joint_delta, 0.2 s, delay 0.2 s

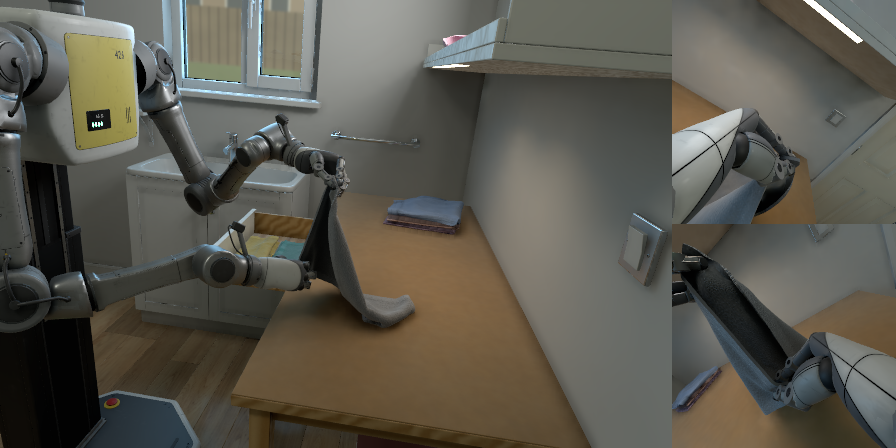R joints 4 13 -41 102 1 -24 88, 558 46 907, 19 91 -36, 98 -20 0, 0, tips 17 41 135, 26 54 136, 7 54 136, -12 51 132. L joints 14 16 -27 127 4 -59 95, 616 64 1111, 40 -84 -37, -90 -43 -1, 0, tips 17 -43 134, 26 -54 136, 3 -51 135, -12 -51 131. Torso joints 835. Base. Camera 735 -912 1363, -11 94 -33, 99 14 8

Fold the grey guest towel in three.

R509527497517510482500501t505536483i493480490m498489494r500500500 L501500500500500499500500t504466483i494520490m503510494r500499500 B500500500
